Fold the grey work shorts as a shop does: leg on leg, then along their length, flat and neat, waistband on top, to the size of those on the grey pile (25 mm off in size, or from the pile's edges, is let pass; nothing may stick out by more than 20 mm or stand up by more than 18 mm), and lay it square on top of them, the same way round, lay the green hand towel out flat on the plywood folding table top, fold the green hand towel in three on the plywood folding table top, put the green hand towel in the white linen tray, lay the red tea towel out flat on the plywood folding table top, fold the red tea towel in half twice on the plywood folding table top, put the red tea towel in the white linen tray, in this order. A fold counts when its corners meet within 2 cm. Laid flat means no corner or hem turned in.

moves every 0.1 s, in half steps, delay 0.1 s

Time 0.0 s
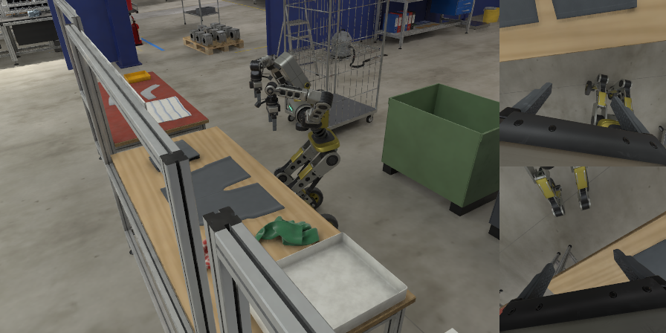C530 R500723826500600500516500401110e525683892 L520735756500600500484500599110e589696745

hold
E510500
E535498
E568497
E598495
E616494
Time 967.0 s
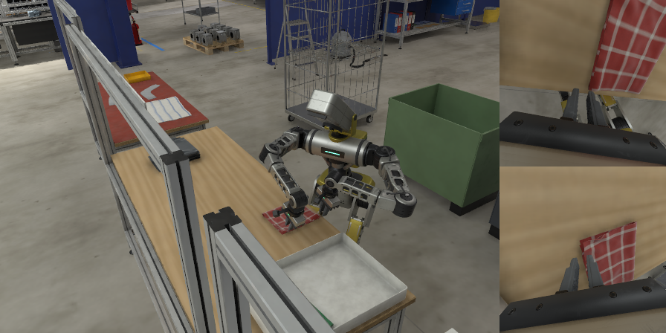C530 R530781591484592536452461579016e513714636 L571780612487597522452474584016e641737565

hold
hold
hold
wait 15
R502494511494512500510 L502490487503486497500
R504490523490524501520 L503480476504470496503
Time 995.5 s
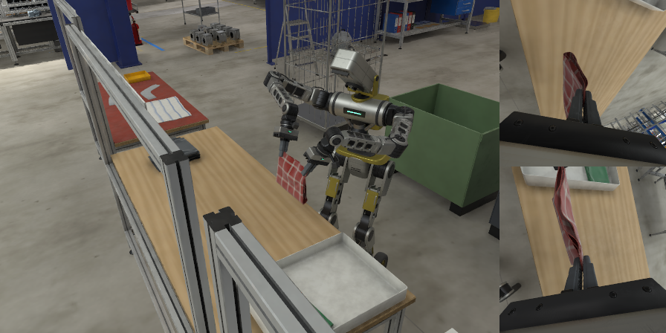C530 R527722644479584450422455457004e522665741 L548723606447584510421455458004e643700617

hold
hold
hold
B501500504
B503500512
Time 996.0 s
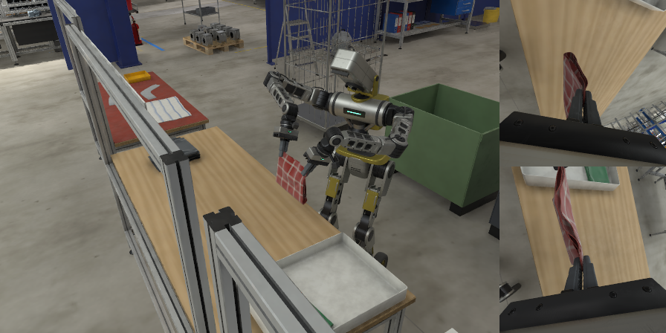C530 R527722644479584450422455458004e522665741 L548723606447584510421455458004e643700617

R500500500 B505500523
R501500499 L501500499 B507500534
L503500497 B509500543
B511501552
R502500499 L502500499 B513501560
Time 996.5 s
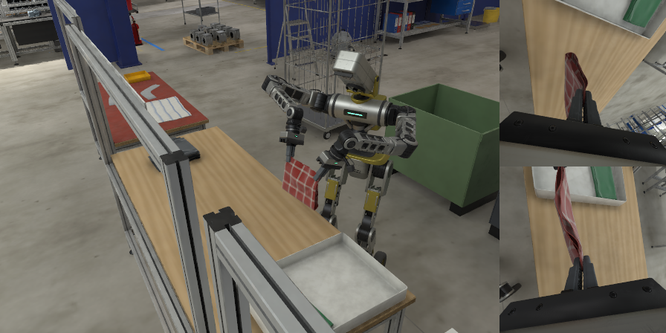C530 R536722629485584448427455448004e520665727 L561723593446584503427455448004e653700615

R503500498500498500500 B514501566
B515501571
L501500502 B516501575
L502500499 B516501577
B516501577
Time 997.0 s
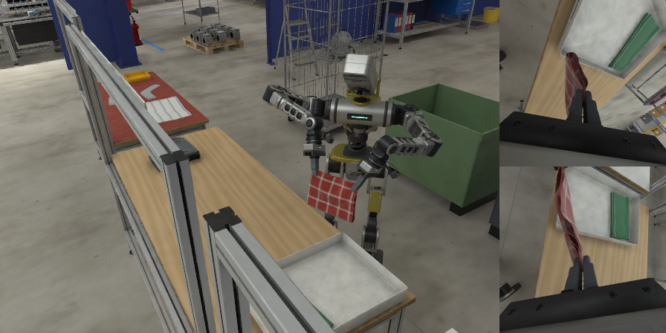C530 R563722598500584446444455430004e520665690 L597723570447584489443455431004e678700616

B516501576
B515501573
B514501569
B513501564
B512501557
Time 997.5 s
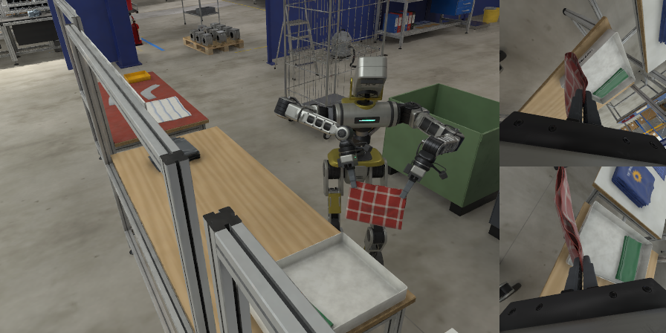C530 R595722576514584448464455418004e532665650 L635723558452584476463455418004e704700625

B510500548
R498500500 B508500538
L496500502 B506500529
B504500519
R498500502 L498500500
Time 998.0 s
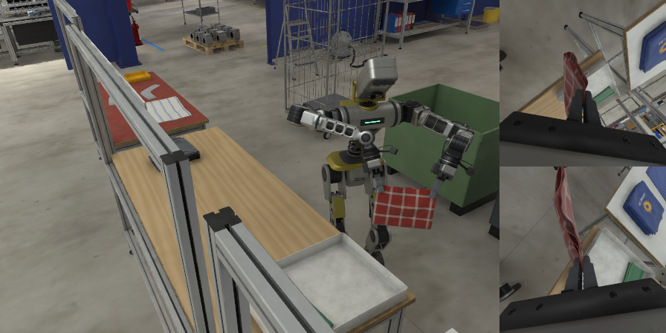C530 R620722566523584451479455413004e544665629 L663723556457584468478455413004e718700634

R496498502 B507500501
L496498500 B519500499
B533500500
R502506494502500500500 B545500501
B554500501
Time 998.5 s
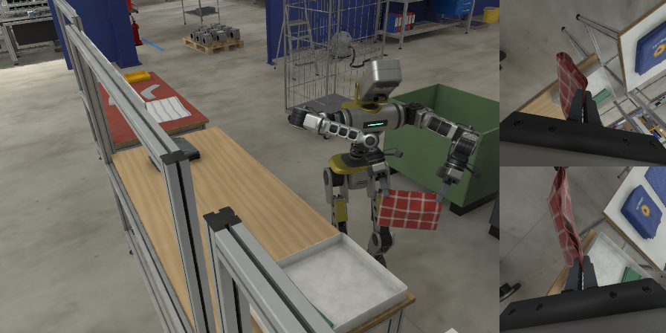C530 R621722559523584451480455413004e546665620 L664723549458584467479455413004e720699627

B558500500
R500500498 B559500500
B556500500
B549500500
B538500500
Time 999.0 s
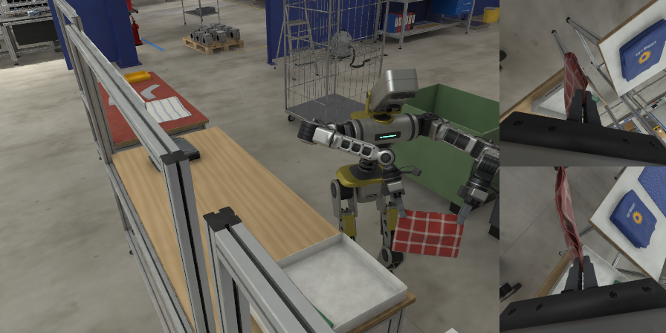C530 R627722525523584451480455413004e551665589 L670723514457584467479456413004e725699596

B526500500
B513500500
B504500496
B502500487
B505500475
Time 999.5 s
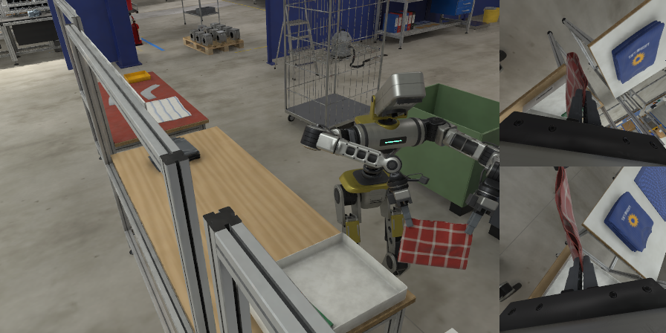C530 R628722515523584451479455413004e553665577 L670723504457584468478455413004e727700583

R498502498 B510500463
L498502498 B513500452
B516499443
R496500500 L498500500 B518499436
R496500501500502500500 L498500498 B519499430
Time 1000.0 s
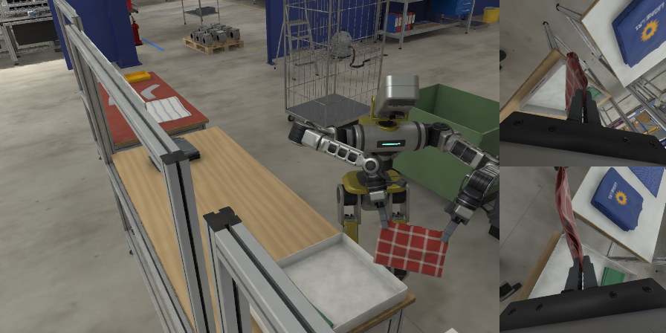C530 R604722513514584448464455418004e543665586 L644723495452584476463456418004e715700565

B519499426
L499498502 B520498425
B520498425
B519499427
L500500500 B518499431
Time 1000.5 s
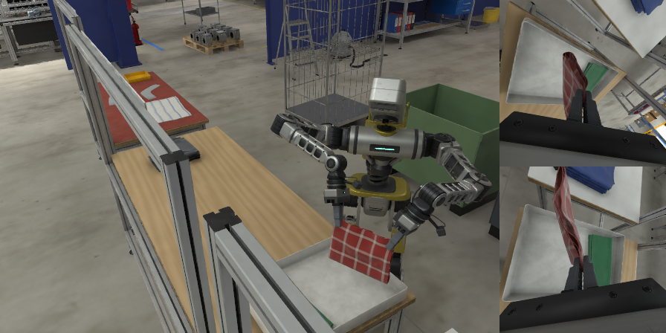C530 R565722518498584446442455432004e527665605 L598723490447584490442456432004e687699537

B516499437
B514499445
B512500455
R502500499 L503500500 B510500465
L503500498 B506500476
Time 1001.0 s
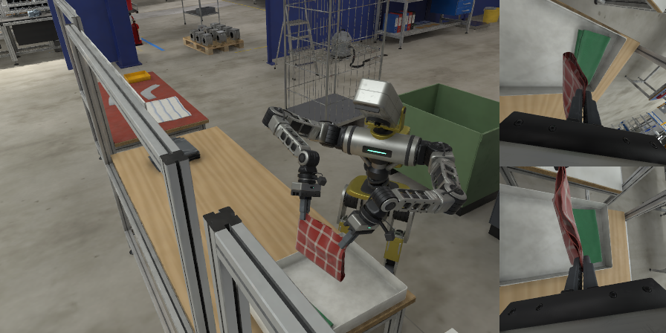C530 R538722530487584447429455446004e519665624 L564723494446584502429456446004e659699520

R502500499 L503500498 B503500488
R503498500
hold
L502500499
hold
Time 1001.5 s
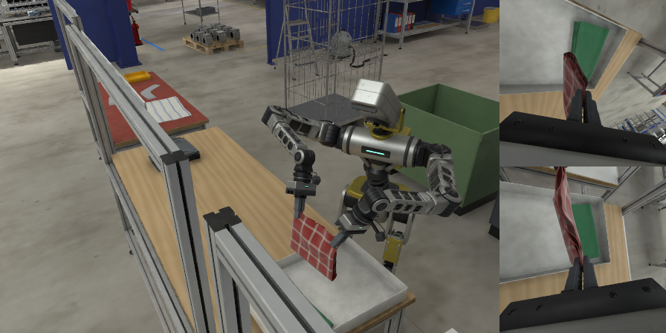C530 R535722531485584448427455448004e518665627 L560723495446584503427456448004e653700518

hold
hold
hold
hold
hold
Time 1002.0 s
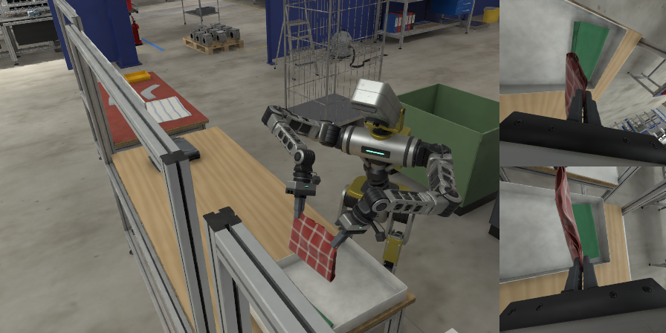C530 R535722531485584448427455448004e518665627 L560723495446584503427456448004e654700518

hold
hold
R505514493500504500500 L498512488500504500500
R508528485498508501500 L496524477498508501500
R509534482498510501500 L495532475500510503500
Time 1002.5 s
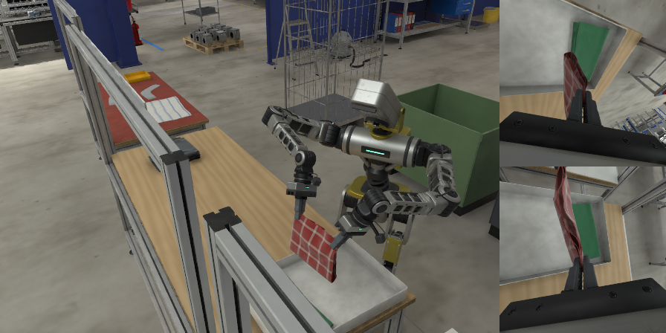C530 R535724530484584448426455450004e519665626 L560725494446584504426455450004e653700518

R508532485498510501500 L496532477500510503500
R508534488498508501500 L496532480498510501500
R508536488498508501500 L496534483497508503500
R505538491498508501500 L498536486497506503500
R504538492 L500536487498504501500
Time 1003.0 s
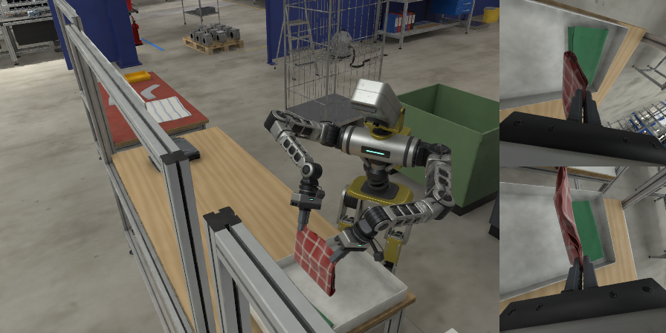C530 R537733527479583449423453456004e521667618 L559733488445583508423453456004e650704519

R502538493498502501500 L499538490500502503500
R501538494497502503500e506510482 L498538494
R501538494498500504500 L501538494498500501500
R501538494 L501538494497500503500
R499538496498500501500 L500540497
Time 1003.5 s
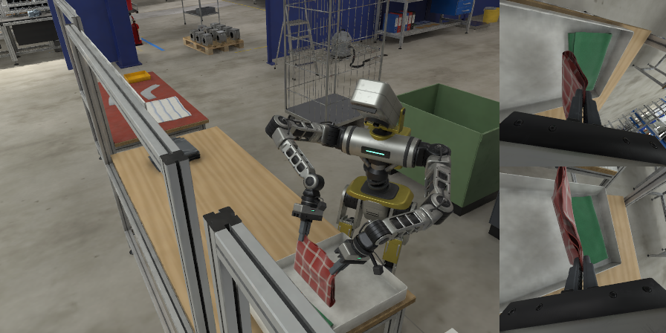C530 R538745525476582448423451458004e522671613 L558745485443582508423451458004e650709520

R497536497 L500536497
R497522500e493520495 L500522497498502501500
Re494512499
L501500502500500500500
hold
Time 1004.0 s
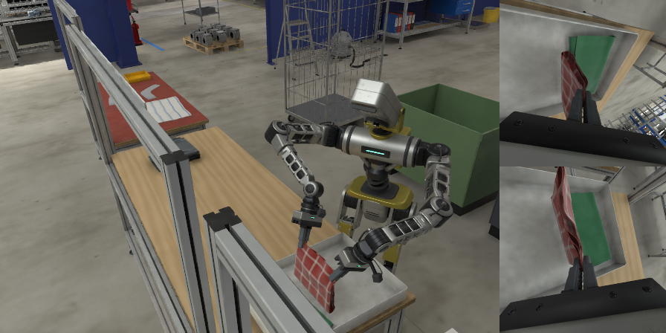C530 R537751524475582448424450459004e521675611 L558751485442581508424450459004e650713520

hold
hold
hold
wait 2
R499508498 L499508498
R497516497 L497516500
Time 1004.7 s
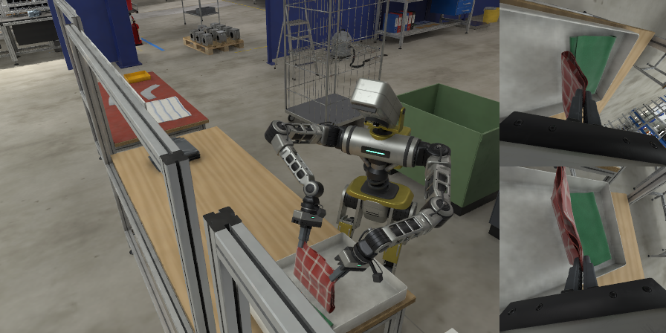C530 R537751524476582448424450459004e521675611 L559751485442581508424450459004e650713520

R497520497500500503500 L497520500
R499518498 L499520498
R500518500 L499518498500500500500
R500520500 L500518500
R501520502 L501518502
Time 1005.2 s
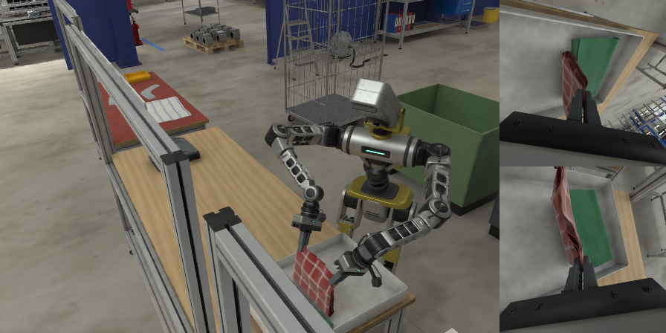C530 R537756524475581448424450459004e521678609 L558756485442581508424450459004e649715521

R503518503 L504518502
R507514505 L507516505
R511512507 L511514507
R514512507500502500500 L514510507
R514510507 L516510507
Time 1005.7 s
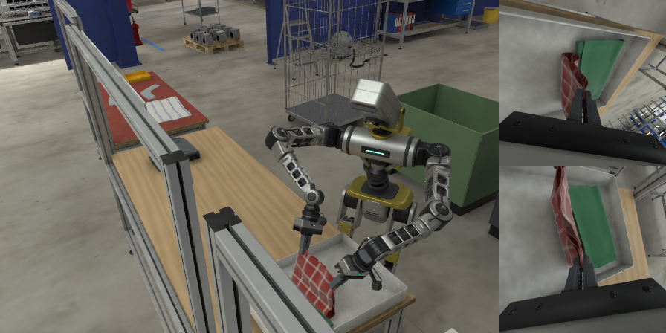C530 R538760525475581447424449459004e521681608 L559761486442581508424450459004e652718521

R515508508 L515508508
R515508508 L515508508
R516508507 L515508508
R516510507 L515510508
R515510508 L515508508
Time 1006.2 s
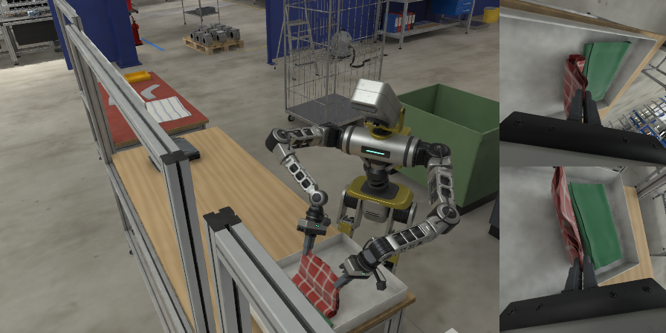C530 R543763527474581448424450459004e521682607 L564763488443581508424450459004e658720520

R513508510502500499500 L514508507502500499500
R515508508 L515510508
R515510508500500497500e505502493 L515510508
R514510507 L516510507500500497500
R514510507 L515510508
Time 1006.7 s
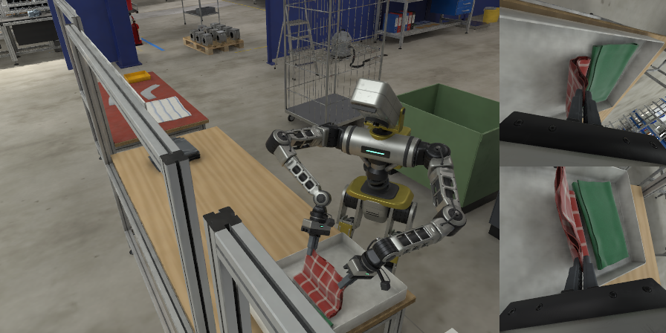C530 R546765529475582448424450459004e522683606 L567765490443582508424451458004e663722519

R515512508502500499500 L514510507502502499500
R515510506502500499500 L514512507502502499500
R514512507500500497500 L515512508502500499500
R512512508 L514512507500500497500
R507506505
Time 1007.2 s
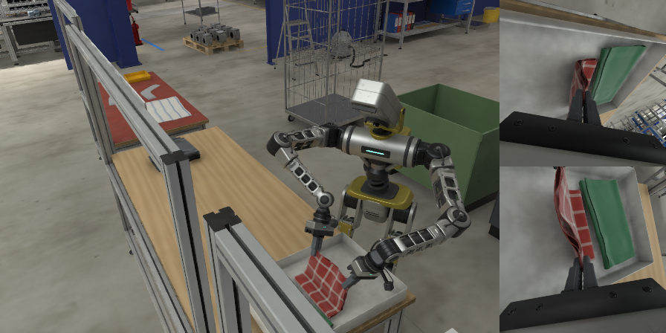C530 R551769531477583449423452458004e522685604 L572769492444583509423453458004e667724519

L501502502
R500500500
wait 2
R505506503502502499500 L507506502
R511514507 L514512507502500499500
R515516508502500499500 L515516508
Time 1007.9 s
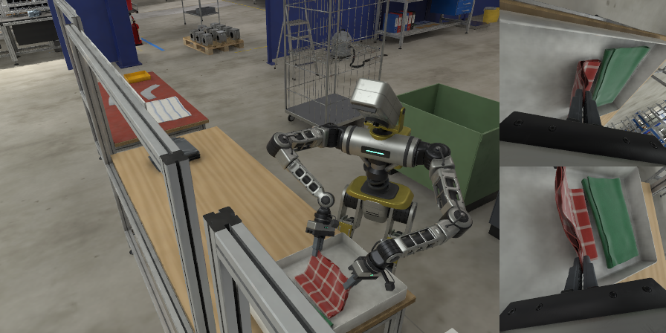C530 R552770532477583449422453458004e522686604 L573770493445583509422453458004e669724519

R515516508 L514514507
R515516508500500497500 L514514507
R515516508 L515516508502500499500
R514514507502500499500 L515516508
R514516507 L514516507
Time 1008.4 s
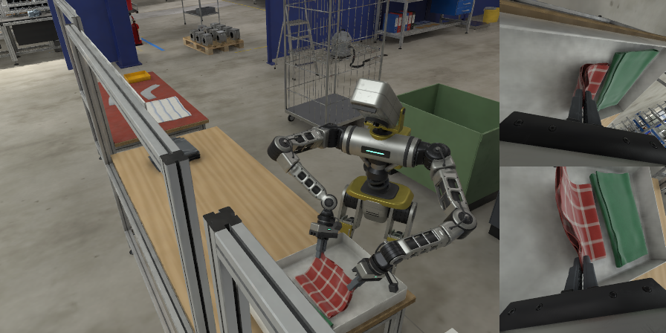C530 R556774534478584450422454458004e523689602 L577774495446584510422454458004e673726519

R514516507500500497500 L514516507
R514516507e503506495 L514516507500500497500
R514516507 L512516508
R514516507502500499500 L514516507
R515516508 L514516507502500499500
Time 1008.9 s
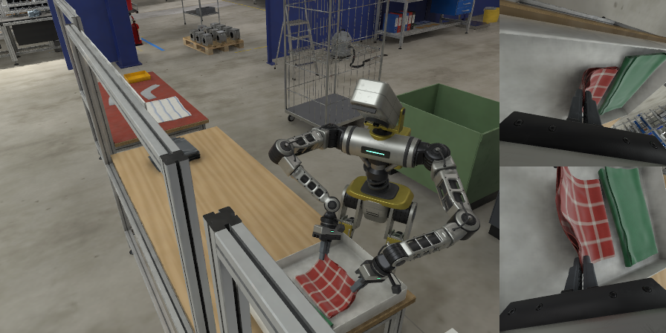C530 R559778536480584450421456457004e524692600 L581778497447584510421455457004e676728520

R514514507 L514516507
R512516508 L512516508
R512516508 L514516507
R514516507 L514516507
R514516507 L514516507
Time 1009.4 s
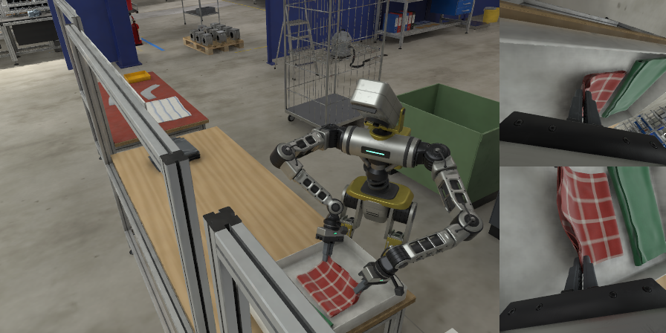C530 R563783538480585451421456457004e525696598 L585783499447584511421456457004e680730521

R514516507 L512516508
R512514508 L512514508
R507510505 L508510504
L503504500
hold
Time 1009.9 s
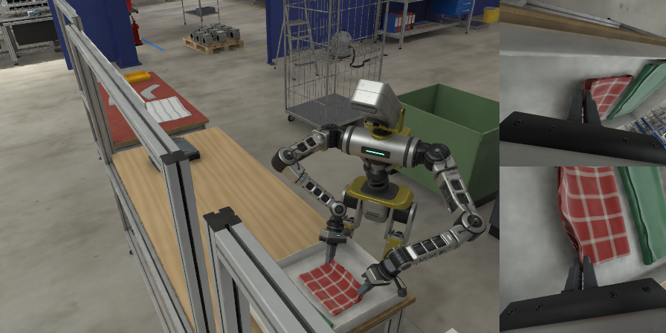C530 R567787540480585451421456457004e526699597 L588787501447584511421456457004e683731522

hold
R499498498500500500510 L497498500500500500510
R499498498500502500511 L496498498499500498512
R500498500 L500500500
R504498502500500500507 L504500502500500500507
R507498502 L507500502
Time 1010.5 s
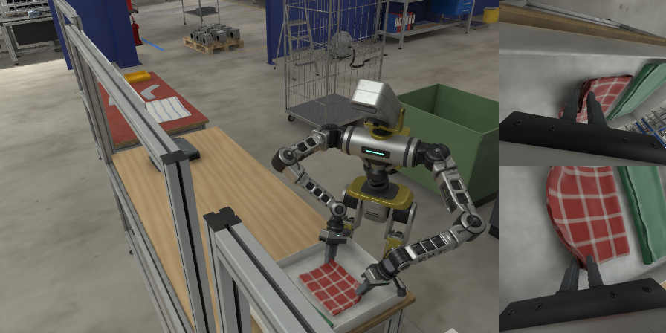C530 R567787540480585451421456458015e527699597 L587787501448585510421457457016e683731522

R507498502500500500508 L508498504500500500508
R508500504499500498500 L507498505
R509500505500500497508 L507498505500500497508
R508498506502500496500 L509498505502500496500
R507496505502500496508 L511496504502500496508
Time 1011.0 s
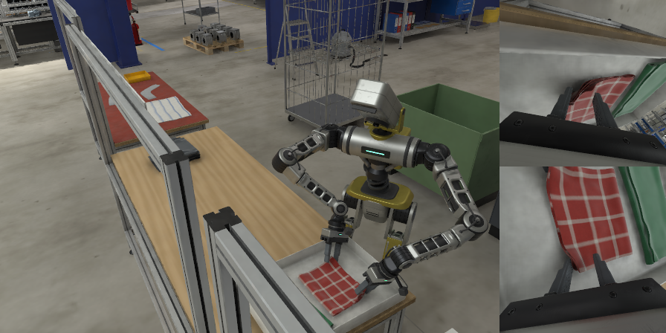C530 R569787541481585451420457457038e527700597 L589787502448585511421457457039e684731522

R508496504502500496500e502492499 L508496504503500495500
R508496504502500496500 L507496505
hold
R501498502502500499500
hold
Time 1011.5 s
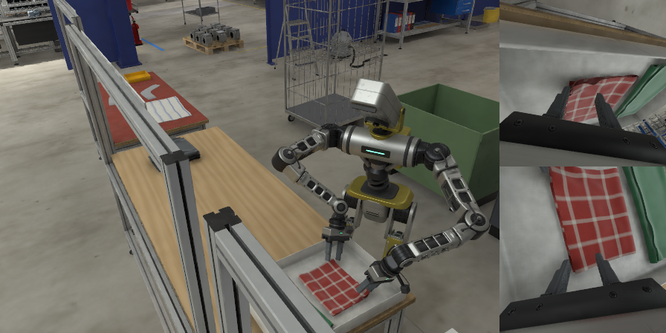C530 R571786542484586452419461457046e527698597 L591786503451586512419460456047e685730522

hold
R504500502502500499505 L504498502502502496505
R508500504502500499510 L508496504503502495510
R509500505503498497500 L508496504502500496500
R509498505502498496503 L509496505502500496500
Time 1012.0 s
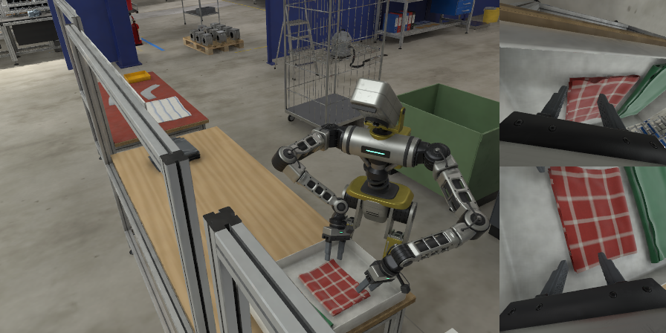C530 R571785542484587453418462456056e527698597 L592785503453587514418463456057e685729521

R508492504502500496500 L509494505502500496500
R508488504502500496500 L508490504503500497505
R507482505 L508482504
R508476506500500500504 L509474505
R509466505 L509466505
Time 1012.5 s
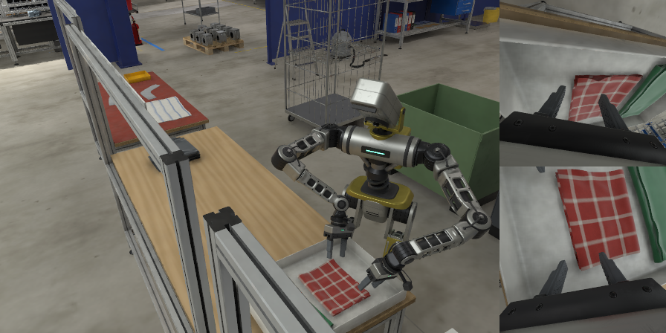C530 R574783544488588454418465455059e526696597 L595783505455588515417466456062e687728521

R508460504500502503500e506470498 L508460504498500501504
R507456505498500504500e510466497 L508456504498500504500
R508458504498500504500 L507456505498500504500
R505474503 L504472502
R503492500498500501503
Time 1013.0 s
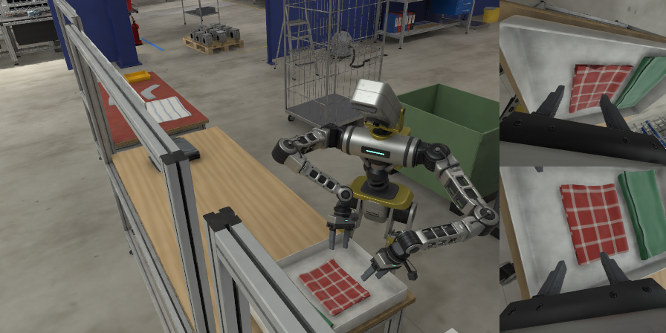C530 R576772545485587453418463456063e527689597 L597772506454587514418463456066e691723520

hold
R500502500
hold
hold
R488474505500500500508 L504482502498500501506
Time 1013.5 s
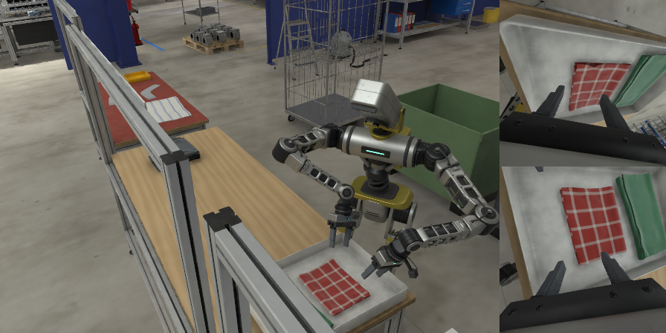C530 R576771545485587453419462456066e527688597 L597771506454587514418463456066e692723520

R479448509500500500516 L510462502498500504513
R473440517 L513454503498500504500
R468444521501500502508 L513458503500500503507
R462450524e477460553 L514458501500500503500
R459456526498500501504e476466559 L517458502497500503506
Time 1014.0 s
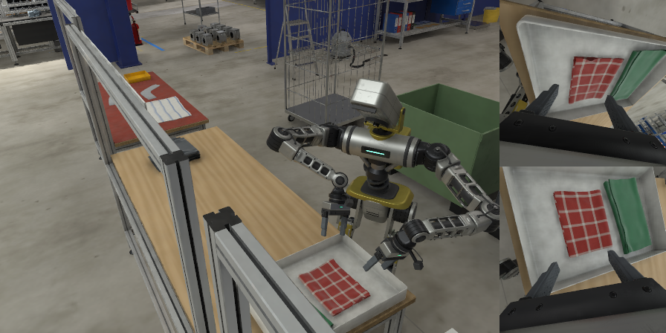C530 R570758549484587453419462456090e522680606 L600761506451586513419461456086e695720520

R457460530 L518462500497500503500
R454464533502500499504 L516464500500500503504
R453470534 L516466500500500503500
R453474537500500500503 L517470499498500504504
R451476538 L517472499
